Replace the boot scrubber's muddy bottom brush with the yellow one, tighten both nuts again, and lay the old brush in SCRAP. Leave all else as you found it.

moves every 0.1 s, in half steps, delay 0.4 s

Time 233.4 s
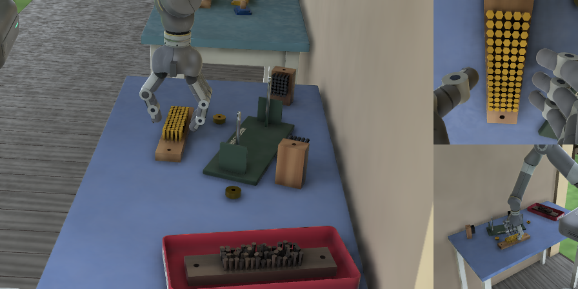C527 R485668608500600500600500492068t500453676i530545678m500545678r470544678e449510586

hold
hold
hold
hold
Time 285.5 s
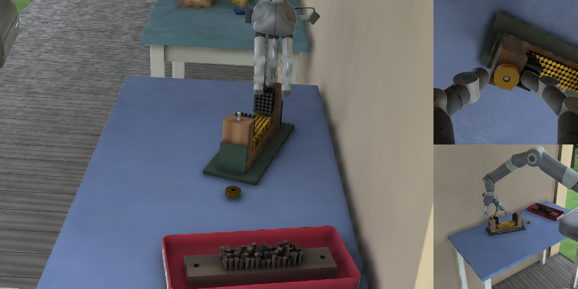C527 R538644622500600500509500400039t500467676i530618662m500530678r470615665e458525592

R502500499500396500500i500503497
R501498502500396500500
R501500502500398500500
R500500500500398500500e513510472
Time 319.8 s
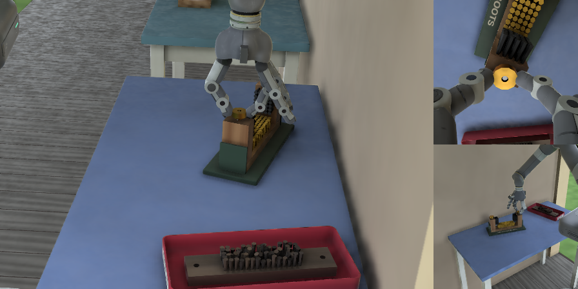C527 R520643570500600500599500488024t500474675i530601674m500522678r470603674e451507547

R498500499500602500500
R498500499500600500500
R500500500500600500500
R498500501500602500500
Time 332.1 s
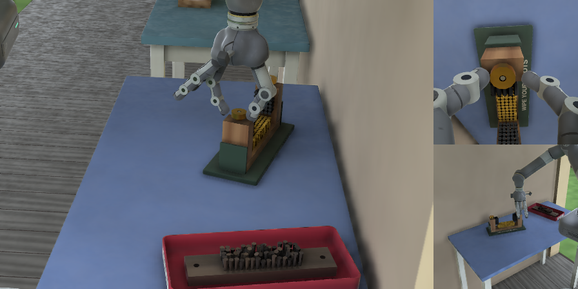C527 R518644571500600500407500536040t500467676i530624657m500531678r470624657e452520522

hold
hold
R501500498t500502500m500497500
R501500496t500505500m500494500
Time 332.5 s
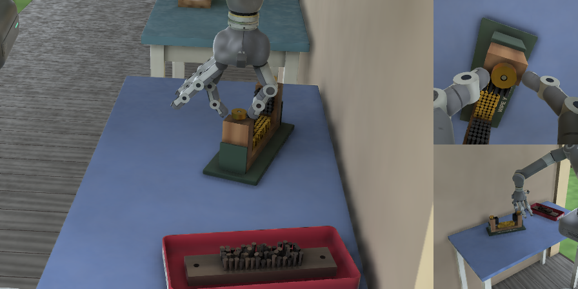C527 R519644571500600500400500509040t500467676i530624657m500531678r470624657e453526515

R501500496
Rt500505500m500494500
Rt500501500m500495500
Rt500504499i500499501m500494498r500499501
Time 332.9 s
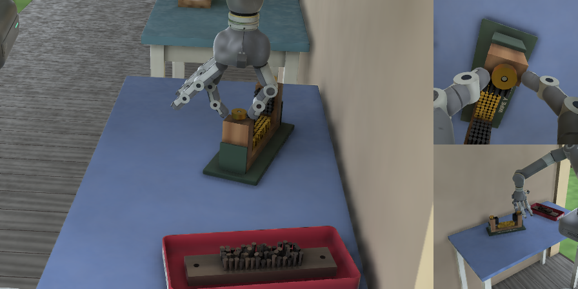C527 R519644570500600500400500510038t500468676i530624657m500529678r470624657e453526515

R500500500500512500500t500509497i500494505m500486495r500493506
R500500500500532500500t500514495i500493506m500479491
R499500502500564500500t500514495i500492506r500492506e499466537
R499500502500590500500t500515495i500492506m500479492r500492506e497440569
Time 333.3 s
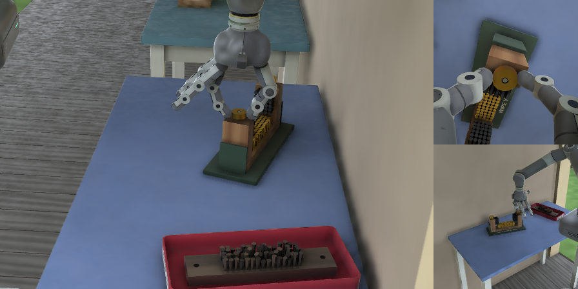C527 R519644570500600500400500510029t500471676i530624657m500524679r470624657e453526515

R501498502498600501500i500492506r500492506
R502498501500600500500i500492505r500492505
R502498499500600500500i500492505r500492505
R502498501500600500500i500492505r500492505
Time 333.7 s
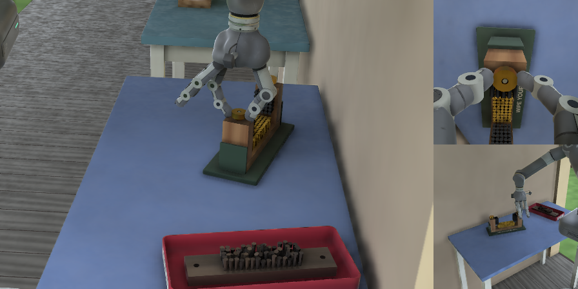C527 R519644570500600500410500544026t500473675i530616664m500522677r470616664e453523518

R504498501500602500500i500492505r500492505
R504498499499602498500i500492504r500493504
R504498499499604498500
R504498499500604500500
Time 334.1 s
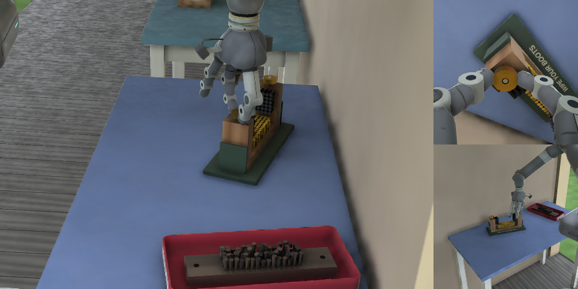C527 R519644570500600500467500594026t500474675i530607670m500523678r470606670e452516528

R505498497500604500500i500496501r500498501e498490525
R505498497500604500500
R503498495500604500500
R503498495500606500500
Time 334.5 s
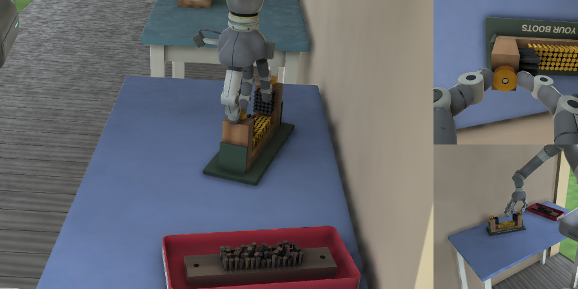C527 R519644571500600500544500590026t500473675i530598675m500523678r470599675e452512534

R503498495500606500500
R502498493498604501500e497490530
R500498494498604501500
R500498494500604500500
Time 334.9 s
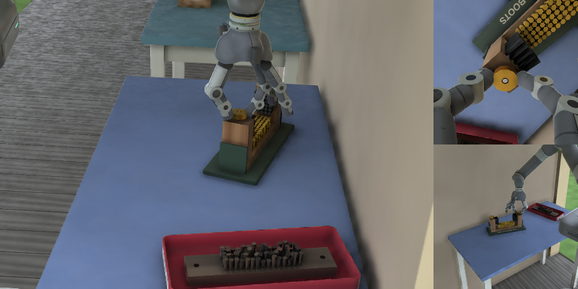C527 R519644571500600500595500530026t500473675i530594676m500523678r470598675e451510541

R500498494500604500500
R498498494498604501500
R498498494498606501500e496494532
R497498495500606500500
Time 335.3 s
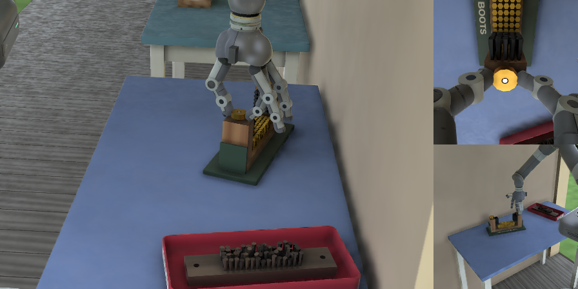C527 R520644570500600500588500452026t500473675i530594676m500522678r470598676e451507548

R497498495500604500500
R497500495500604500500
R495500497500604500500
R495498497498604501500
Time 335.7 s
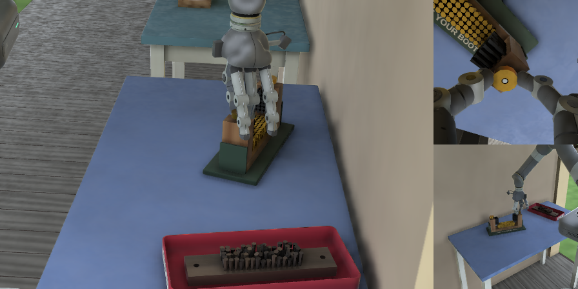C527 R520644570500600500526500403026t500473675i530594676m500522678r470598676e450506556

R496498499498604501500e498500538
R496500499500602500500
R498498499500570500500
R498498501500526500500
